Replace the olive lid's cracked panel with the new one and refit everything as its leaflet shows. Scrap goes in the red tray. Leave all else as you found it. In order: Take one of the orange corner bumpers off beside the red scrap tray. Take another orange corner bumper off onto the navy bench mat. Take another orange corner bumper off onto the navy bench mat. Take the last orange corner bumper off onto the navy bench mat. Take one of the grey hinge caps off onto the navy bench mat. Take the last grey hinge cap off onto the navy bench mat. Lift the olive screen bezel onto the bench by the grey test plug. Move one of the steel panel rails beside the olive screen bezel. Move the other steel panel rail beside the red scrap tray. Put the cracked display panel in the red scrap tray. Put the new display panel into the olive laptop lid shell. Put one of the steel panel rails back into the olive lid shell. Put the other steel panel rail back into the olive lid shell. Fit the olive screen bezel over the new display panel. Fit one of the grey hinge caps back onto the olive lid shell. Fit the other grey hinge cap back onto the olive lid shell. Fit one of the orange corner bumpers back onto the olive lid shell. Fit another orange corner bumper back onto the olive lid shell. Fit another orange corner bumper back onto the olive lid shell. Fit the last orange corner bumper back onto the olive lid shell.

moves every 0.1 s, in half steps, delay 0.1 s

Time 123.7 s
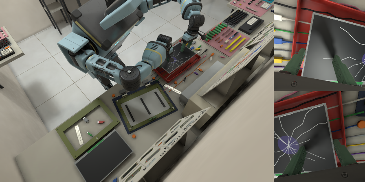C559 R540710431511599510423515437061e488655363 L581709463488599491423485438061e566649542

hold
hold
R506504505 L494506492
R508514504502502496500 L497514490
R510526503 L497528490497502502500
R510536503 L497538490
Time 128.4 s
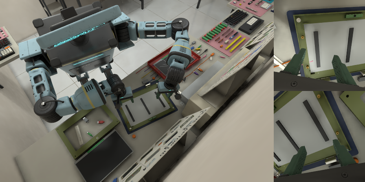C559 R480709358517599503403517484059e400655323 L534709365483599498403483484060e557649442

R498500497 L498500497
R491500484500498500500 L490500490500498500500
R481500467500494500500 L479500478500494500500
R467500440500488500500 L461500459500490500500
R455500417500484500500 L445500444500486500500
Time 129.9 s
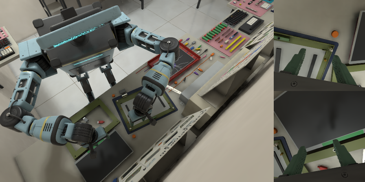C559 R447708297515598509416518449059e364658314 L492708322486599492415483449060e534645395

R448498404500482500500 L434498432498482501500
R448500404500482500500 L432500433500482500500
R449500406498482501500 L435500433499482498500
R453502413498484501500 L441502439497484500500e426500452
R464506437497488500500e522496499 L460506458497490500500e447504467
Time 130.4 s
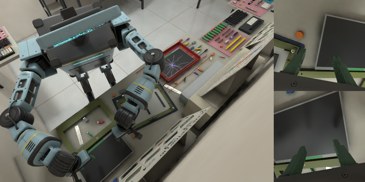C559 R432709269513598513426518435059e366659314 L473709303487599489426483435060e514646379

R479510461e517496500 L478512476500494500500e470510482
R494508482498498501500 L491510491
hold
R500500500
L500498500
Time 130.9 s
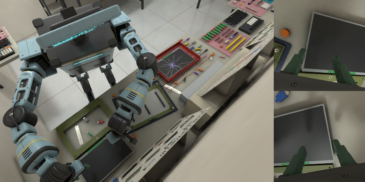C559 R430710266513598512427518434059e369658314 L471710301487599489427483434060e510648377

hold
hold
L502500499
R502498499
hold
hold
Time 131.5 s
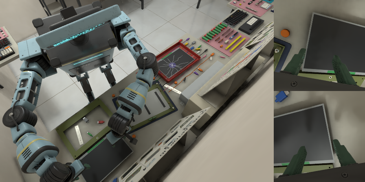C559 R430710266513598512427517434059e369658314 L471710301487599489427483434060e510648377

hold
R501512502 L501510502
R502522503 L501522502
R502530503 L503530500
R501532502 L503532500
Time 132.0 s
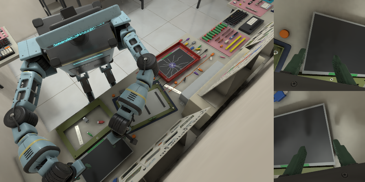C559 R431715266513598512427517434059e369660314 L471715301487599489427483434060e510650376

R500528503 L503528500
R498520501 L501518502
R501510502 L500508500
R504502502 L498504497
R505498504 L495500496
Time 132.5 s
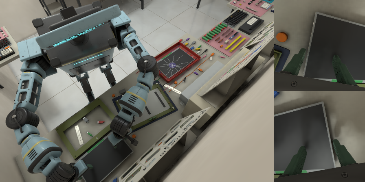C559 R431719267513598512427517434059e368663314 L471719301487599489427483434060e510653376

R506500505 L494500495
R506500505 L494500495
R507500507 L491500494
L491500494
hold
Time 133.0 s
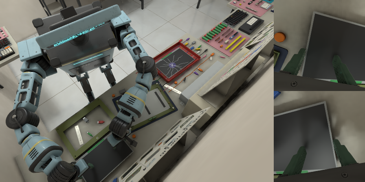C559 R431719267512599511427516434061e368663314 L471719300488599490427485434061e508653375

hold
R509490506 L492490496
R509480506 L492480496
R509466509 L492464496
R511456515502500496500 L496456501497502502500
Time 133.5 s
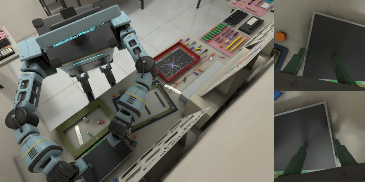C559 R431715267511599511426516434061e368661314 L471715300489599490427485434061e508651376

R517460534502506496500 L508460514497508502500e524468517
R525472559503512498500 L522470531497514502500e546474526
R532486583503516498500e460492499 L534482544497520502500e561486537
R537496599503520498500 L542494556498524504500e569496541
R538494604502524496500 L544494557498524504500e568492547
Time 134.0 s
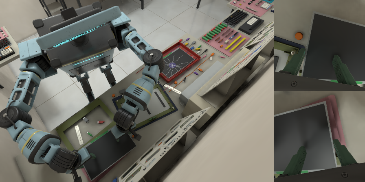C559 R436709283513599509418516445061e360658314 L480709310487599491418485445061e521646384

R539500605502524496500 L543500560498524504500e564498548
R540500604502522496500 L542498558498524504500e559502548
R541500606503522498500 L542498556500526503500e555502549
R540500600503522498500 L537500552500524503500e545502546
R536498585502518496500 L530498545500520503500e539502541
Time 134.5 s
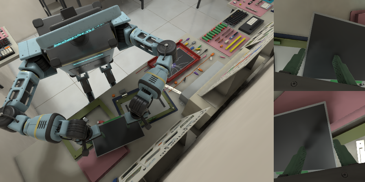C559 R444709309514599505408515465061e359657314 L493709326485599494408484465061e537646397

R528498563502512496500 L519498533500514503500e527504530
R519500540502508496500 L507498520500510503500e516502518
R512498521 L497498507e507502507
R509498509 L491498501e501502502
Le500500500
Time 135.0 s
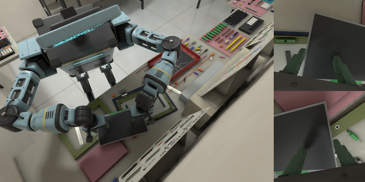C559 R447710318515599505405516471061e361657314 L498709332485599496405485471061e541646402

hold
B499501502
B494504512
B485509528
B477513543
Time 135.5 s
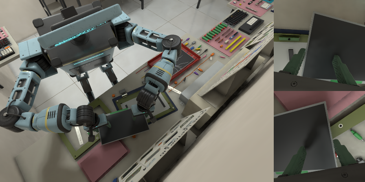C559 R452710323515599506407516468061e367657315 L502710338486599496407485468061e542646411

B474515548
B478513542
B486508527
L489500491
hold
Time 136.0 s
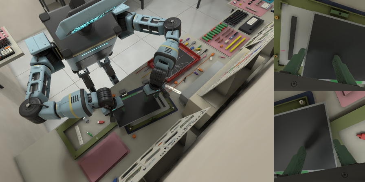C559 R468709341514599507412516456061e384657322 L515709363486599493411485456061e546646439

hold
hold
hold
hold
hold
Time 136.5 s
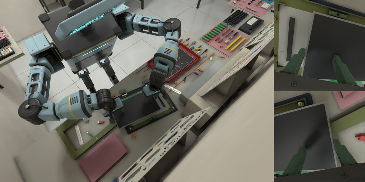C559 R467709340514599507411516456061e383657322 L515709362486599494411485457061e546646438

R508498504
hold
R513498508 L497498500
R523500511 L505500504
R540504518 L521504509
R556508524 L539508516
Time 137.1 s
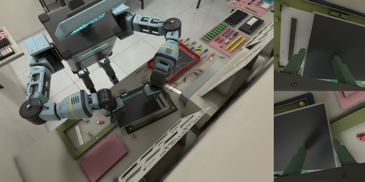C559 R471710342514599507411516456061e387657322 L518710363486599494411485457061e547647440

R564512528 L548512519
R565514529 L550516521
R551516523 L534516513
R527518513 L511516505
R512512506 L496512498
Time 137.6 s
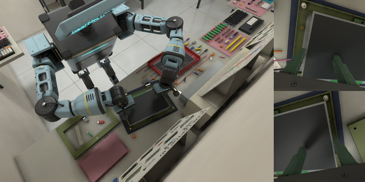C559 R483714346514599507411515456061e399660326 L530714368486599494411485457061e550650447

hold
hold
R509504506498498497500 L490506497495500504500e502500506
R508510504495498496500 L490516497492500503500e503502508
R506514505 L490516497
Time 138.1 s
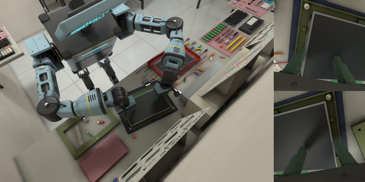C559 R483717347514599506412515456061e400661326 L530717368486599492411484456061e551651448

R506514505 L489514495
R506510505 L489512495
R508508504e503498500 L492508496
R509506506 L493504497
R513506508 L496506498
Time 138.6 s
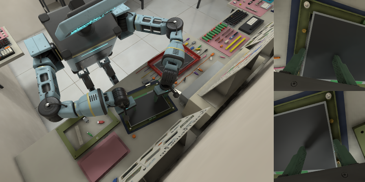C559 R483719347514599504412515456061e400661326 L530720368486599491411484457061e551652448

R516508508 L498506501
R514508509 L498506501
R510504510504500495500 L494504502
R506502515 L491504504500500503500
R506502518 L489504508
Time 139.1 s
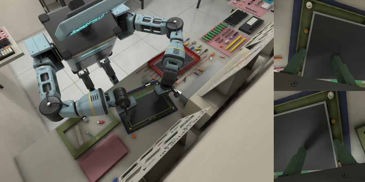C559 R483720347514599505411515456061e400661327 L531720369487599491411484457061e551653449

R504504516505498496500 L487504507501502504500
hold
R505502506505500496500 L489502498501500504500
R506502501 L490502493
R506502498 L491502487501500504500
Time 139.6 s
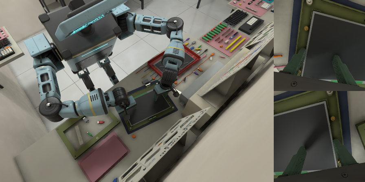C559 R483721348514599506412515456061e400662326 L531721370486599492411484456061e551653449

hold
R507502500 L491502491
R504502499 L495500494498502504500
R502500499 L499500496
R498498497 L500498497
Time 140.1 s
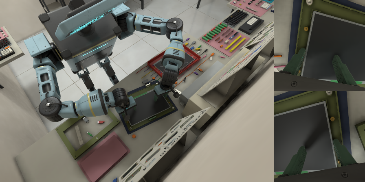C559 R483721348515599507412516456060e399662326 L531721370485599494411484456060e551653448

R495494496 L504492499
R495478496 L503476500
R499462498 L501462502
R500456500 L500456500e499474506
R500460500 L500458500
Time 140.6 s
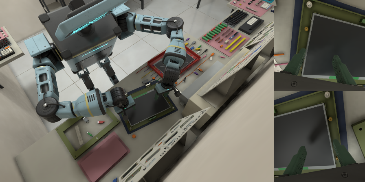C559 R482714347516599507412517456059e398659326 L531714370484598493412482457060e551650449

R500474500501500502500 L500474500
hold
hold
hold
hold
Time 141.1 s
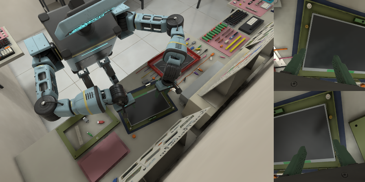C559 R482710347515599508412517456059e398657326 L531710370484598493412483457060e551648449

hold
L499500498
R499500498
L499500498
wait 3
R486500495498500501469 L505500504502496499469
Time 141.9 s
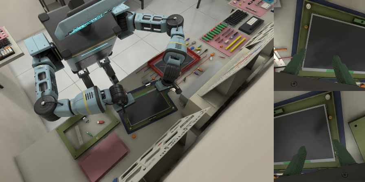C559 R482710347515599508412517456059e398657326 L531710369484598493412483457060e551648449

R468500486 L513500511500492497500
R442500475500500503500 L520498518502486496500
R424500466498500504500 L526498523504482495500
R413500461497500507500e421490483 L530500525505478494500
R410498461497500507500 L530500528505478494500
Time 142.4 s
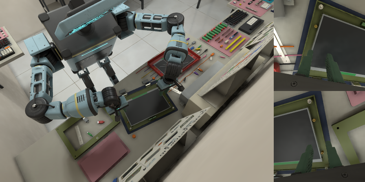C559 R468710341513599506411514456028e383657322 L536710374488599493417487446029e552648454

R408498461497500507500 L530498528506478495500
R408498461497500507500 L531498527505478494500e503490518
R408500461497500507500 L531500527505478494500e504490522
R408500461497500507500 L531500527505478494500e504494522
R408500461497500507500 L530500525505480494500e503496518
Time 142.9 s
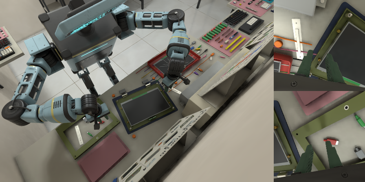C559 R440710329506600503411507456028e359656321 L545710382496600497431495427029e554646460

R409498459497500507500 L528502525505480494500e503498518
R409498459497500507500 L525506521504480495500e502498513
R409502459497500507500 L521512519505484496500
R417516464 L517522517503490498500
R429530470498500504500e443506524 L514530512
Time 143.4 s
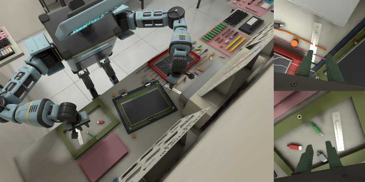C559 R417710318502600501411502455028e337657327 L551712387500600501443500418029e554646464

R456534480498500504500e471504514 L510528507
R481530491 L505520504
R494520499
hold
hold
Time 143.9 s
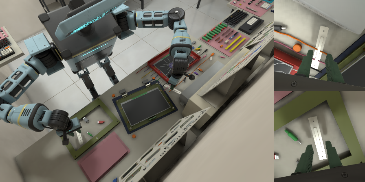C559 R409717315500600500411500455028e333658329 L553717389500600501444501417029e555648464

hold
R504518499500500500486 L501520502500500500486
R506536498 L501540502
R503536498501500502500 L503538500
R500524500 L502524499
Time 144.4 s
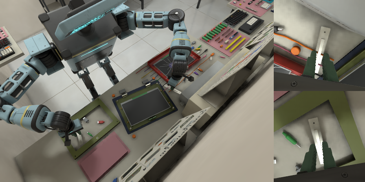C559 R410723315499600500411500455014e334660328 L553723389500600501444501417015e555650464

R498512501
hold
R500502500 L500502500
R500502500500500500485 L500502500500500500485
hold
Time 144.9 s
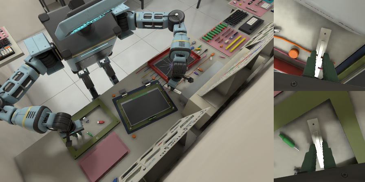C559 R410724315500600500411500455012e334661328 L553724389500600501444501417007e555651464

hold
hold
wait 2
R500476500 L500476500
R504452502 L499454498
R527452513 L493452493
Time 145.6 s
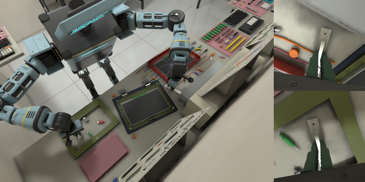C559 R410719315500600500411500455007e334659328 L553719389500600500444501417007e555649464

R553466526e545484480 L486468491500502500500
R573482536e566486475 L486484488500510500500e496488488
R584494541e579496476 L490496490500516500500e493490487
R589500545e582500478 L489496488500520500500
R589504545e586502483 L489500491500524500500
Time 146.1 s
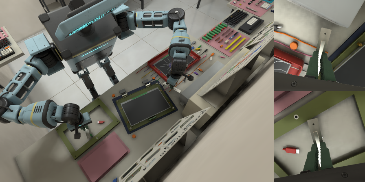C559 R427715324499600500411499455007e352657322 L550715386500600500437501422007e554647461

R588502543e589500487 L487500489498524501500
R586502544e589500493 L486502488498524501500
R587502546e592502498 L483502487500524500500
R588502543e592502505 L485500486500524500500
R584502541e591502511 L485502489500524500500
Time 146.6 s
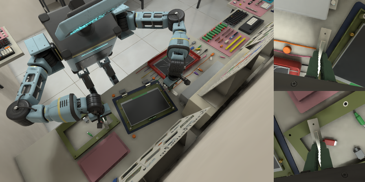C559 R451716336499600500411499455007e378657321 L546715383500600500421500439007e553647458

R577500538e578500513 L485502486500524500500
R557504531e558504512 L486506491501522502500
R537500518e540500511 L490500490500516500500
R516500508 L494500495500508500500
L497500500500504500500
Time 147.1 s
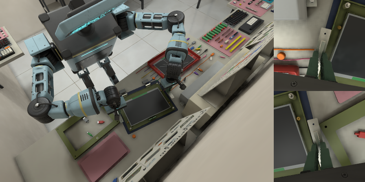C559 R467716344499600500411500455007e393657324 L543716380500600501410500456007e553647455

R500500500
hold
R503500500 L498502497
R520506498 L490508483
R536512496 L482512468
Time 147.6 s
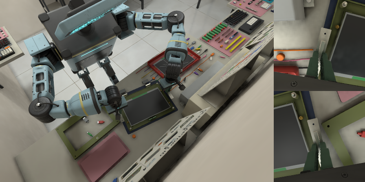C559 R468716344500600500411500455007e394658324 L543716379500600500410500456007e552647453

R534512495 L483512470
R523508498 L488510479
R513508501 L490508490
R506510501 L496508498
R502508499 L502508499
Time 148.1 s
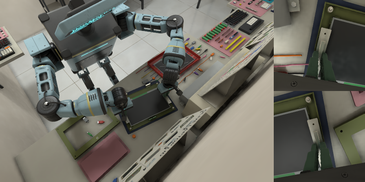C559 R475719344499600500411500455007e400660326 L539719374500600500410500456007e551649448

R500506497 L502506499
R500506497 L499506498
R500506500 L500506500
R500504500 L500506500
L500502500
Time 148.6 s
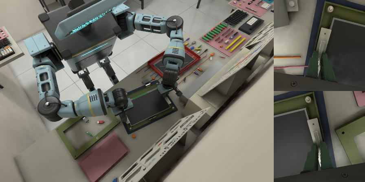C559 R475721344499600500411500455007e400660326 L539721373500600500410500456007e551650448

R500502500
hold
R500502500500502500510 L500502500500500500510
hold
R500502500500500500500
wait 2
